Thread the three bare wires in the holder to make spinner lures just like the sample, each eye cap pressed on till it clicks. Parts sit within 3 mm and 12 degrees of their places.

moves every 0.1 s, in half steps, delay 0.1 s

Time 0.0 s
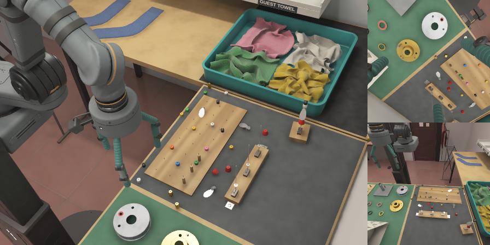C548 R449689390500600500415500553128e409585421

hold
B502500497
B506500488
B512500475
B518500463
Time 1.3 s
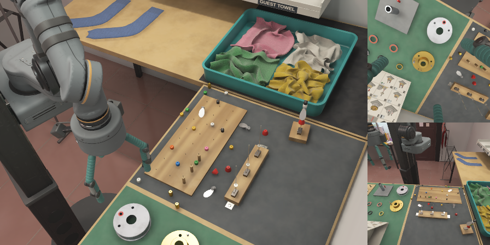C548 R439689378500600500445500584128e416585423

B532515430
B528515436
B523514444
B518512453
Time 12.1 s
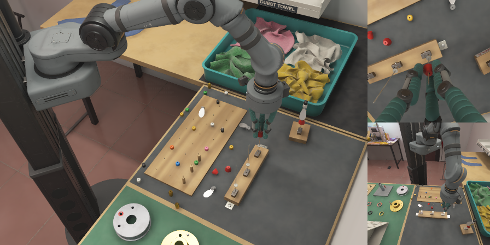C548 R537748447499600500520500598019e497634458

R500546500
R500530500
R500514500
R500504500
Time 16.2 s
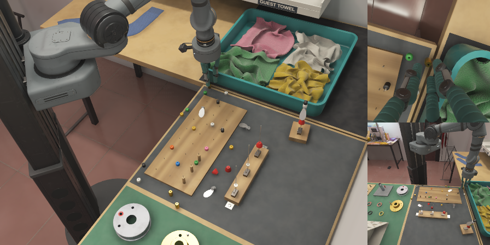C548 R502765534504600507452496588023e486635520

R496510503
R496510503
R496512503
R499512502
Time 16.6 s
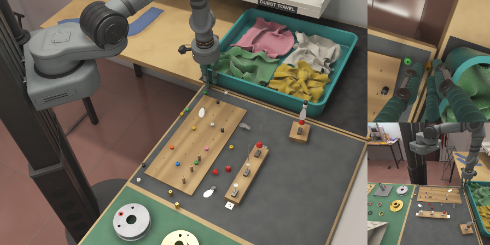C548 R501768535504600507452496588023e486637521

R502512501
R500512500
R500512500
R500510500
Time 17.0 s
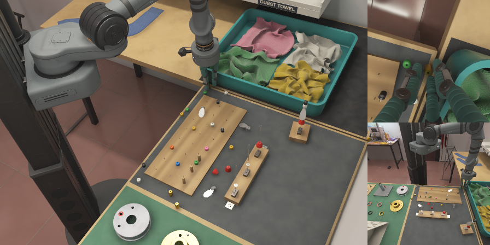C548 R500770535504600507452496588023e486640521

R500512500
R500510500
hold
R501502503
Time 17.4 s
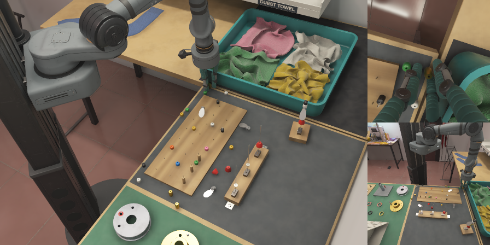C548 R500772535504600507452496588023e486641521

hold
R500500500
hold
hold
hold
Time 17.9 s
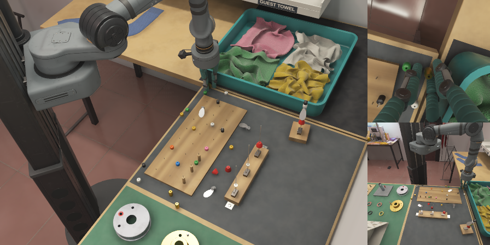C548 R500772535504600507452496588023e486641520

hold
hold
R501502503500500500484
hold
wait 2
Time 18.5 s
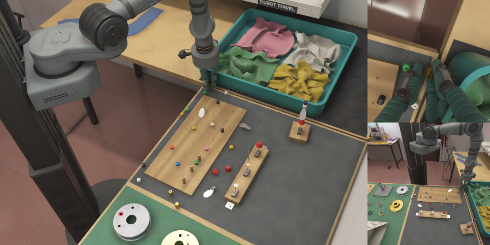C548 R500773535504600507452496588015e486642521

hold
hold
hold
hold
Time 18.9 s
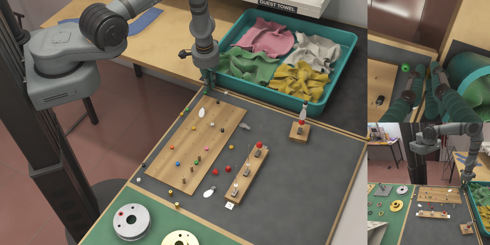C548 R501773535504600507452496588012e486642521

R503492495
R509470482
R516450459
R524444423
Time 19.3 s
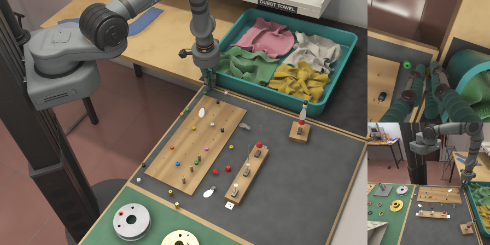C548 R502768533504600507452496588012e487636517

R531448400497500501500
R538452399496500503500
R539454406
R535454401494500504500
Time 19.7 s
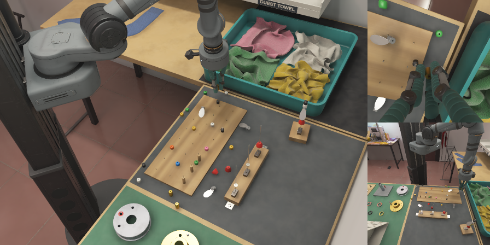C548 R510756513504600507452495588012e493625500

R533452391
R537452384495502502500
R542454387495502502500
R547454394495500502500
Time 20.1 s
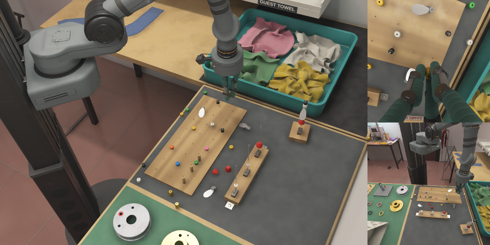C548 R519746490502600504453497588012e492618483

R548452401495500502500
R546450398495500502500
R544450392
R542454396497500501500
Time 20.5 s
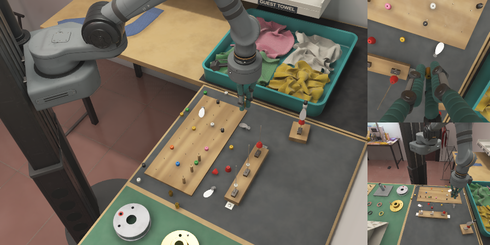C548 R529735468501600501452499588012e490616468

R537462407
R529484432
R518504458
R509510482
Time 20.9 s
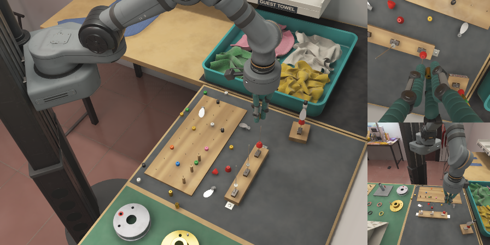C548 R536729450500600501453499588012e491619458

R502504496498500499500
R499500502
hold
hold
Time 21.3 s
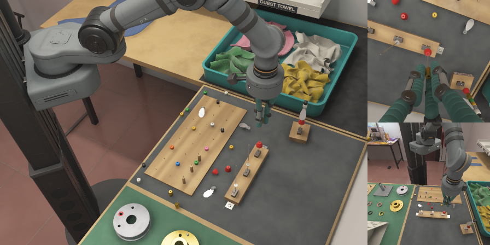C548 R537730448500600500453500588012e491619458

R501506498
R502510496
R501512498
R500512500
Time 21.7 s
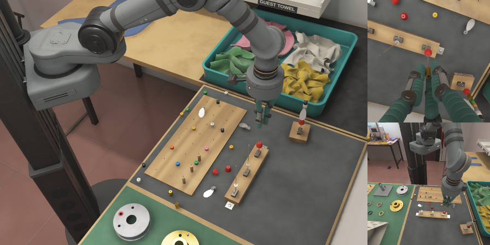C548 R537731448500600500453500588012e492621458

R500512500
R500510500
R500506500
hold
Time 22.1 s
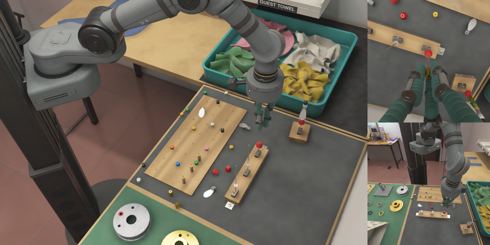C548 R537734448500600500453500588012e493622458

hold
R500514500
R498532499
R498550499
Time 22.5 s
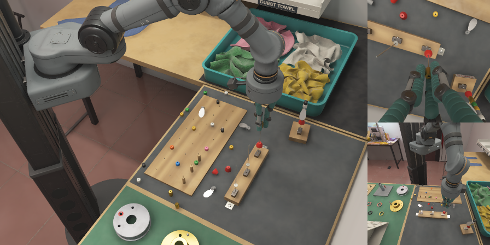C548 R537736448500600500453500588012e494624457

R498558499
R499560497
R499554497
R499540497
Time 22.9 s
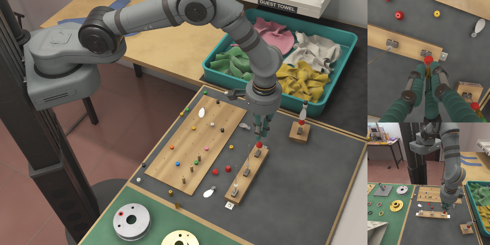C548 R537748448500600500453500588012e497633457

R499526497
R498514499
hold
hold
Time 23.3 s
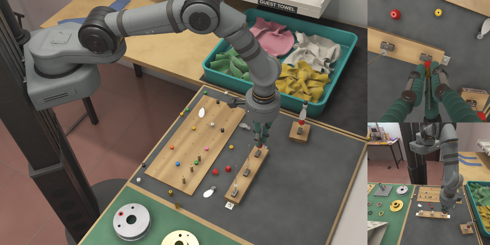C548 R537753448500600500453500588012e498635456

R498500499499500502514
R498500499499500502513
R498500499500500500500
hold
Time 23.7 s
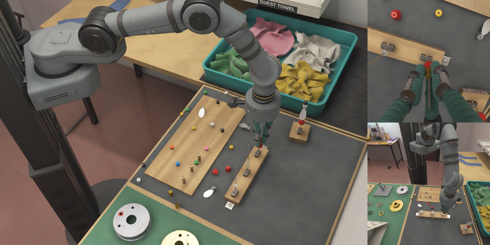C548 R536753447500600499453500588020e498636456

hold
R500500500
R501484498
R501454498
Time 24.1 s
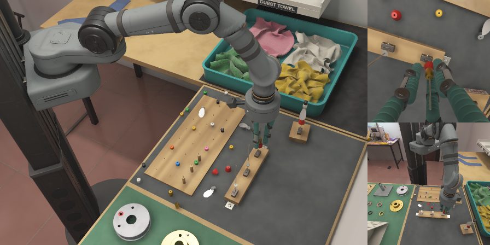C548 R536753447500600500453500588025e497634456

R503422499
R502400501
R487396514503498504500
R465408532505494509500
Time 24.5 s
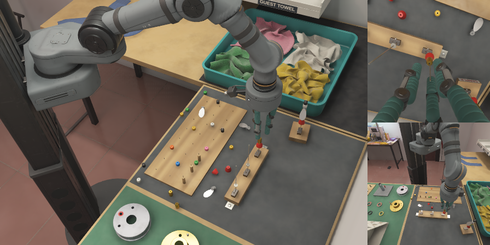C548 R536735447501600500452500588025e492620458

R441448552507486517500
R425506572512480526500
R419548583515474534500
R420564586519470538500
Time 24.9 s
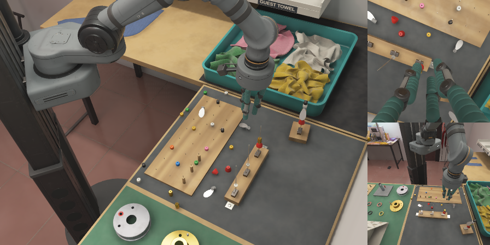C548 R523729460487599506444488582025e491617463

R425562586525470539500
R425558586530470539500
R423556585531470537500
R421560584534470535500
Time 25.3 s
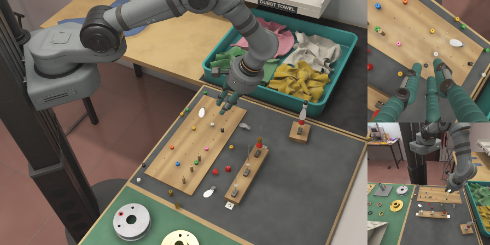C548 R506742478456588516435456562025e500636469

R420562581535474533500
R422560578534478530500
R426558573531482524500
R431554569527486518500
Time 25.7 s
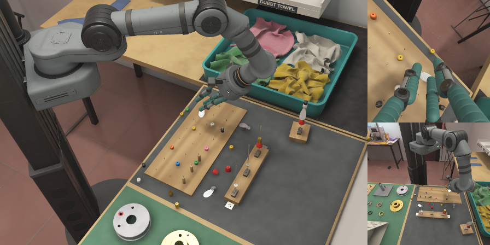C548 R489755495432569525440428535025e502660477

R446548556518490509500
R467540535510494503500
R485526517
R496512505
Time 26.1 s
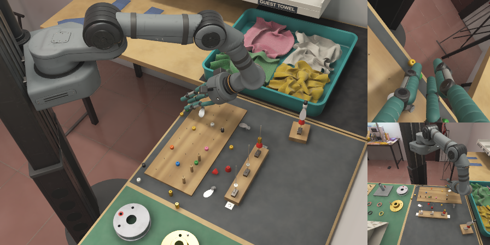C548 R478764505426561527443421522025e501671482

hold
R500500500501500498500
hold
hold
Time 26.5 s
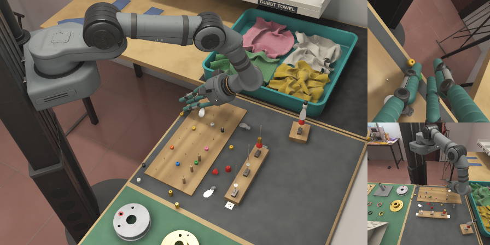C548 R478765506426562528442421522025e501670482

R503502499
R504506500
R507508499
R506510501
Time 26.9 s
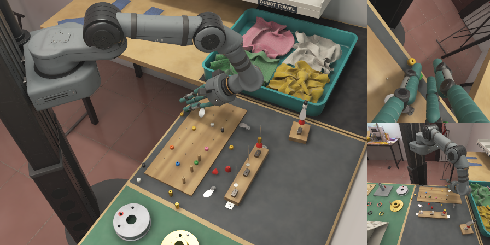C548 R479766506426562528442421522025e501672482

R504510500
R502512501
R500512500
R500512500
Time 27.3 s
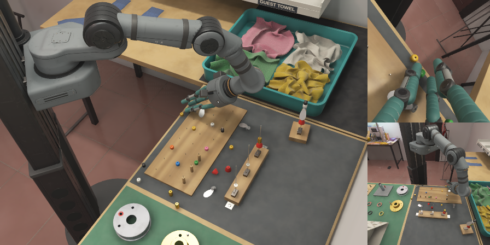C548 R479768506426561528442421522025e500675482

R500510500
R500510500
R500510500
R500500500
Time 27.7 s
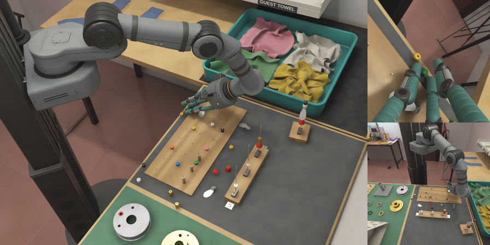C548 R479770506426561528443421522024e499678482

hold
R502498501
hold
R500500500
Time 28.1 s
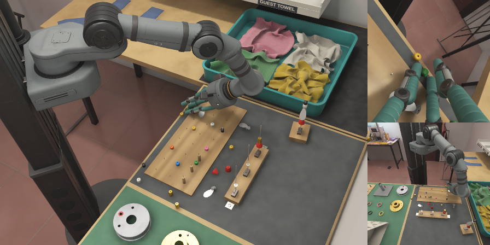C548 R479770506426562528442421522025e499677482

hold
R500500500500500500486
hold
hold
hold
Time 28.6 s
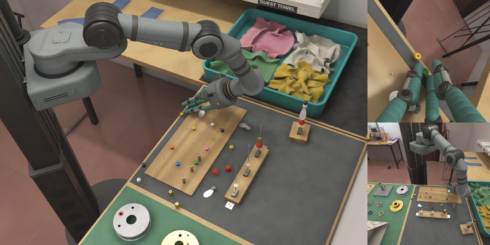C548 R479770506426562528442421522017e499677482

hold
hold
hold
R500500500500500500505
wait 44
R500500500500500500514
R500500500500500500504
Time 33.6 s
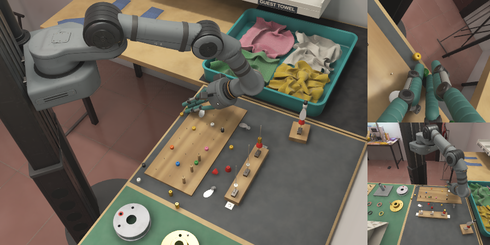C548 R479770506426562528442421522016e499677482

hold
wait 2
R499502502
R499504502
R499504502
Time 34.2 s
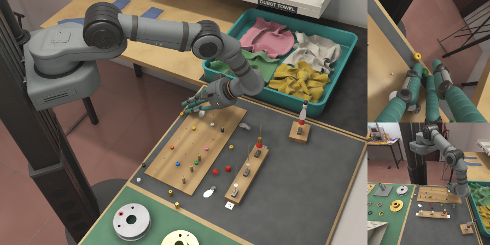C548 R479771506426562528442421522020e499678482

R500502500
hold
hold
R500500500500500500490
hold
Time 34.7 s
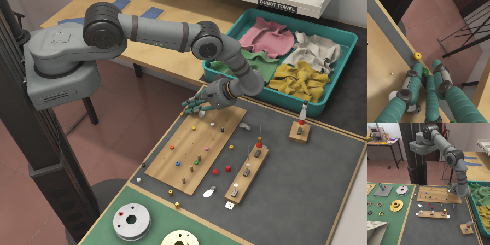C548 R479771506426562528442421522020e499678482

hold
hold
hold
hold
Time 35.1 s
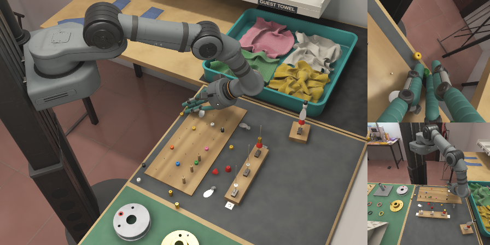C548 R479771506426562528442421522016e499678482

R500500500500500500504
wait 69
R508470493496504500500
R518442486492508498500
R532440476483514485500
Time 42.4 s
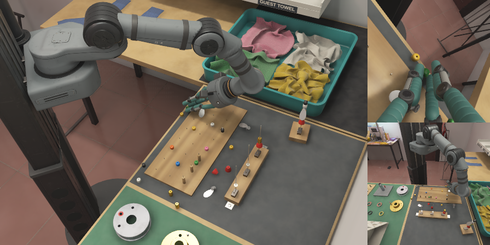C548 R481765505428563528442423526016e501669481

R539450466476520472500
R549456459472526462500e493360470
R556462454468530456500e476366472
R560466445466536455500
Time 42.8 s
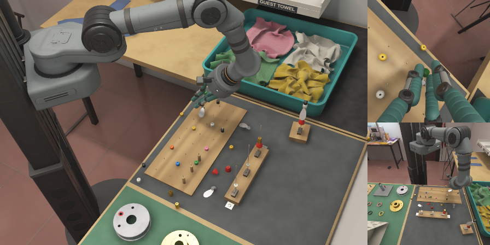C548 R492756497454585524432448551016e500640476

R565466440465542454500
R559468442463540457500
R552470448467536466500
R547472454471534473500
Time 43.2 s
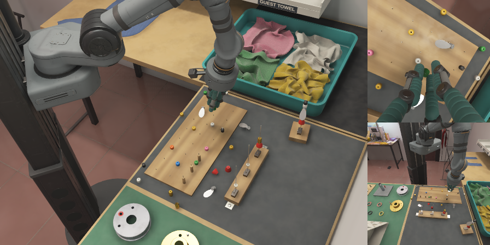C548 R504748484489599510441485580016e492620475

R544474459473532478500
R541476467473530482500
R538478467473530487500e496486540
R537478465474528490500e498492541
